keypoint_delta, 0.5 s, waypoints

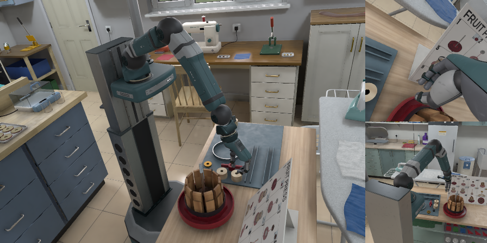R 113 752 823, -22 96 16, 70 27 -67, 15, tips 15 32 124, 24 62 126, 7 62 125. Base. Camera 1699, -7 53 85, 99 14 0

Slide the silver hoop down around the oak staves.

R557562686499505477519502487t500500500i500500500m500500500 B500500500
